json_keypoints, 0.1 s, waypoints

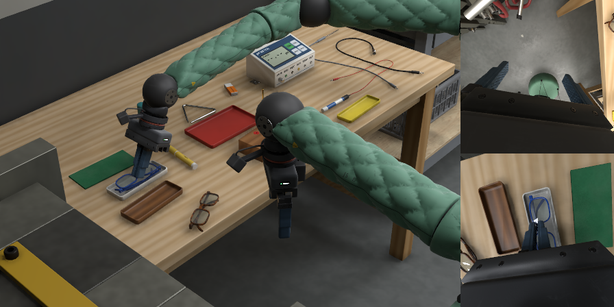R 1067 -120 39, 33 30 -89, 67 -74 0, 5. L 783 297 217, 0 0 -100, 0 -100 0, 110. Camera 962 1388 1097, -7 -83 -56, -100 10 -2
{"right": {"points": [1026.9, -155.9, 146.5, 1058.6, -110.2, 39.4, 1075.6, -128.9, 39.4]}, "left": {"points": [783.6, 297.3, 337.0, 783.5, 232.3, 217.0, 783.3, 362.3, 217.0]}}

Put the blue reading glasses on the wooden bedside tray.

{"right": {"points": [1027.7, -155.1, 156.8, 1060.8, -111.3, 49.6, 1074.4, -126.1, 49.6]}, "left": {"points": [783.4, 297.6, 336.7, 783.4, 232.7, 216.7, 783.1, 362.7, 216.8]}}
